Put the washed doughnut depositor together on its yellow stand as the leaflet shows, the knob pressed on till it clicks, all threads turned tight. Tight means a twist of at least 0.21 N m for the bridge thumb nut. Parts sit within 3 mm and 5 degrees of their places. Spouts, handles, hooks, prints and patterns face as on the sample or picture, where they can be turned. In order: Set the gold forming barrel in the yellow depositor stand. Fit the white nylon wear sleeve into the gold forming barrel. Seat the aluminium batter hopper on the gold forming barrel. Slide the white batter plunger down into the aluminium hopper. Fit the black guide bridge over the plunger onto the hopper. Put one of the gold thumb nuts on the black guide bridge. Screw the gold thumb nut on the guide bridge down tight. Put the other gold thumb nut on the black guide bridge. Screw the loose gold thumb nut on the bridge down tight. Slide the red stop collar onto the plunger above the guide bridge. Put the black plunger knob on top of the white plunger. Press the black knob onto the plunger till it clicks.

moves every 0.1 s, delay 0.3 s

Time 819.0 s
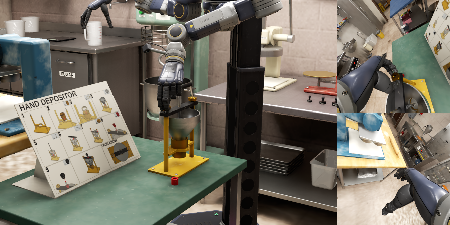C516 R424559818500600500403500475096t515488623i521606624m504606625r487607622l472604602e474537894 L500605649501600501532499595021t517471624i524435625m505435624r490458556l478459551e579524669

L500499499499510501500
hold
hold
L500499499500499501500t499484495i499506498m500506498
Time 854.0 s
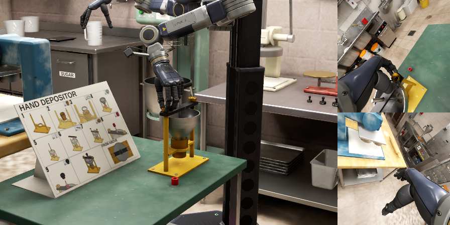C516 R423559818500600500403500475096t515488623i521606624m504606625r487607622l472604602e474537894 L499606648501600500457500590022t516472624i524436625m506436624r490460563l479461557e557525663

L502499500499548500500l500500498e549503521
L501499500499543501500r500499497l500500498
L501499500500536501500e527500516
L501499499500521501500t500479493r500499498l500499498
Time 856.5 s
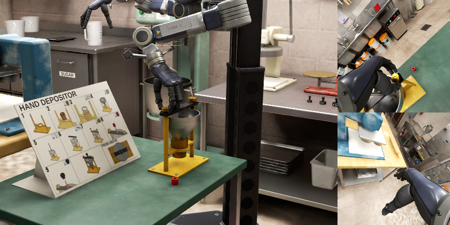C516 R424559818500600500403500475096t515488623i521606624m504606625r487607622l472604602e474537894 L500606648501600500421500561028t515475624i524433625m506432625r490460565l478461559e550530662

L501499500500516500500t502484496i499505498m499505498r500500497l501500497
L501500500500532501500t501488497i499504499m500504498e518488503
L502499500500547501500t501488497i500504499m500504498r500500497l501500497
L502499500500553500500t501486496i500505498m500505498r500500497e544492507
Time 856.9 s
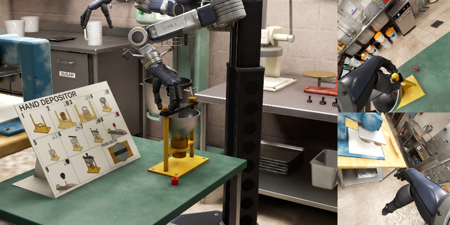C516 R424559818500600500403500475096t515488623i521606624m504606625r487607622l472604602e474537894 L499606648501600500421501561025t515474624i523434625m506434625r490460565l479461559e550528662

L502499499500554500500t500484495i499507498l500500498
L501499499500554500500t500482495i499508498m500506498r500500497l500500498
L501499500500553500500t500480494m500507498l500500498e554502519
L501499500499547501500i499508498r500499497l500499498
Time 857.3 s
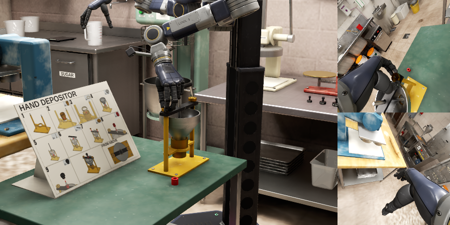C516 R424559819500600500403500475096t515488623i521606624m504606625r487607622l472604602e474537894 L500606649500600500467500595023t516473624i524435625m506435624r490460562l479461555e562524664

L501499500499542501500t500479493i499510497m500508497l500499498e537502519
L501499499500535501500m500509497
L501499499500520501500r499499499l500499499
hold
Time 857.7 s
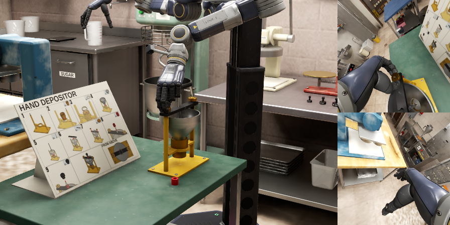C516 R424559818500600500403500475096t515488623i521606624m504606625r487607622l472604602e474537894 L500606649501600500541500591022t516472624i524435625m506436624r491460559l479460553e583524671

hold
Lt499479493r500499499
Lt499486496i499507498m499505498
Lt500497500i500502500m500501500r500500501
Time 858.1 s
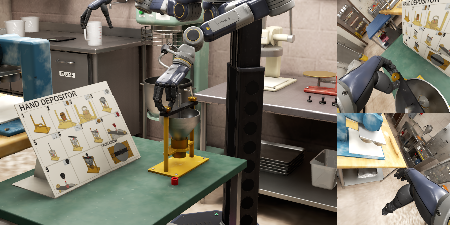C516 R424559818500600500403500475096t515488623i521606624m504606625r487607622l472604602e474537894 L500606649500600500568500573022t516472624i524435625m507436624r490459557l478459551e590523675

L501499499500497500500t500501500i500499500m500499500r500501500
L501499499500492500500t500502500i500497500m500498500
L501499500500484500500t500503500i500496500m500496500
L500500501500470500500
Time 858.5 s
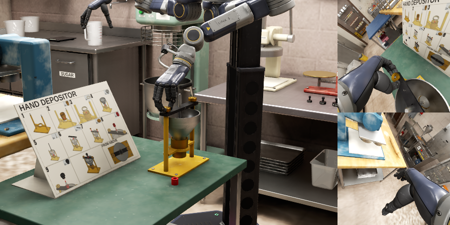C516 R424559818500600500403500475096t515488623i521606624m504606625r487607622l472604602e474537894 L500606649500600500568500573023t516473624i524435625m506436625r490458557l478459551e590523675

L500500501500458500500t500501499i500499500
L500499501500453500500e458514477
L500500501500452500500t499500500m500499500r500500503l501502502
L500500501499452499500i500499500m500498500r500501504l500502505e450511482
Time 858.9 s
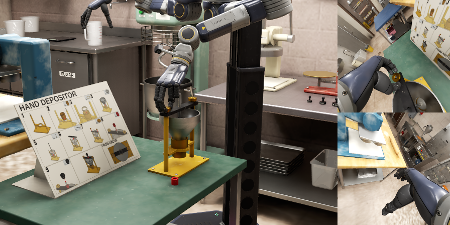C516 R424559818500600500403500475096t515488623i521606624m504606625r487607622l472604602e474537894 L500606648500600500547500589030t516476624i524431625m506432625r490459557l478459551e587527672

L501500501500452499500l500501505
L501499501500452499500l500500503e455507491
L502500502501455499500t500499500i499499500r500500506l501500504e456491496
L501499502500463499500t501489498i499505500m500505499r500500504l501500502e465483499
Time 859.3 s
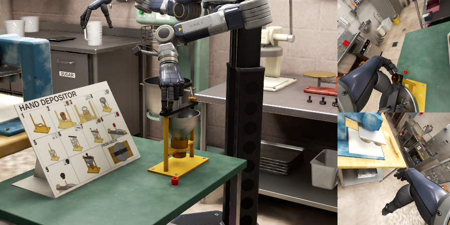C516 R424559818500600500403500475096t515488623i521606624m504606625r487607622l472604602e474537894 L499606648500600499469500595032t515477624i524431625m506430625r490460560l478461555e564535662

L501498501500473500500t500495500i500503500m500504500r500500504l500500503e476485501
Lt500501500i500504500m500504500l500500501
L502499499500500500500i500503500m500503501
L501499500500508500500t501489497i499504499m500504499
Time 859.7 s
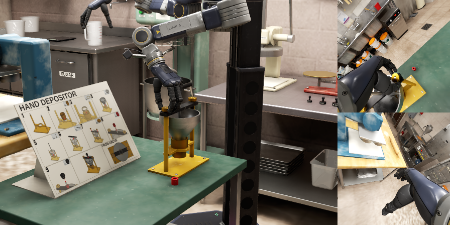C516 R424559818500600500403500475096t515488623i521606624m504606625r487607622l472604602e474537894 L499606649501600500420500560027t515474624i523432625m506432624r490460565l479461559e550530662

L501500500500515500500t503471491i498511497m499510496r500500497l500500497e506494501
L501500500500525500500t505459482i498518493m499517491l501500497
L501499500500530500500t506456478i498521491m499519490r500500497e517488503
L502499499500527500500t506456477i497522491m499519490r500500497l501499498
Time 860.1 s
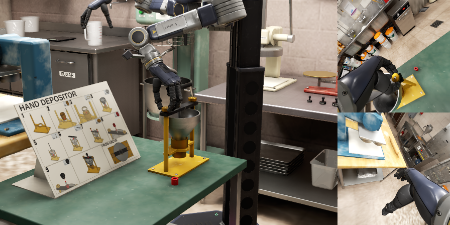C516 R424559818500600500403500475096t515488623i521606624m504606625r487607622l472604602e474537894 L500606648501600500419500559025t515475624i523435625m506435625r490460566l479461560e550529662

L501499499500523501500t505458478i496521491l501500498
L501499499500520500500t504462481i497519492m500516492r500500497l500500498
L502499499499520500500t503466485i499516494m502513494r500500497l500500498e520506502
L502499499499520500500t502470488i499515495m502511495l500500498
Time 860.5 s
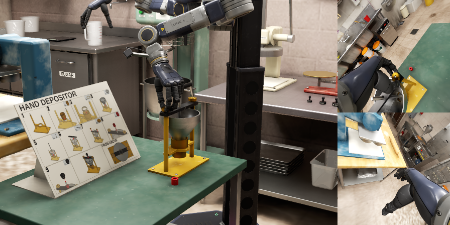C516 R424559819500600500403500475096t515488623i521606624m504606625r487607622l472604602e474537894 L499606649501600500451500587020t515471624i523436625m504437624r490460562l479460556e558524663

L501499499500519501500t502473490i498513496m501509496r500499498l500499498
L501499499500519500500t501477491i498512496m500508496l500499498
L501499499500520500500t501479493i498511497m500507497r500499498
L501499499499520500500t500479493r499499499l500499499
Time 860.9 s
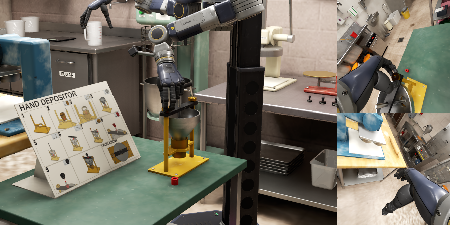C516 R424559819500600500403500475096t515488623i521606624m504606625r487607622l472604602e474537894 L500606649501600500475500597020t515471624i524435625m505437624r490460559l479460553e564525664

L501499499499519501500t501474491i499513496m500509496r499499499e518494508
L501499499500519501500t501473490r499498499
L501499499500518500500t501470489i498516495m500512496e519502507
hold
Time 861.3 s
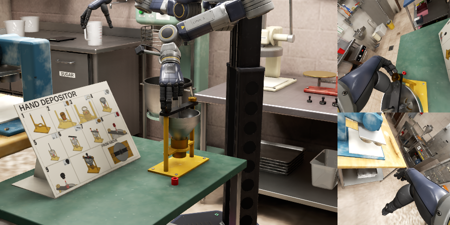C516 R424559818500600500403500475096t515488623i521606624m504606625r487607622l472604602e474537894 L500606649501600500503500600021t516472624i523435625m505436624r490459557l478459552e572524666

hold
L501499499500501501500t499472490i499515495m501510496
Lt498474491i499514495m501509496
Lt498476492i499513496m500508497
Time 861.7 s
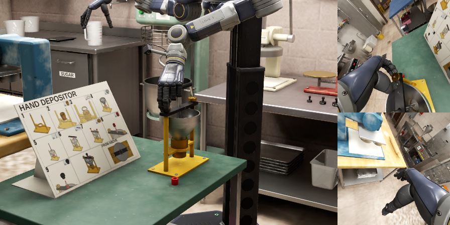C516 R424559818500600500403500475096t515488623i521606624m504606625r487607622l472604602e474537894 L500606649500600500525500597020t516471624i523435625m505437624r490457556l478458551e579524669

L500499500500502500500t497479493i498511496m500506497
L500499500500507500500t497479494i498510497m500506498
L501499500500511500500t497480494
L501499500500513500500
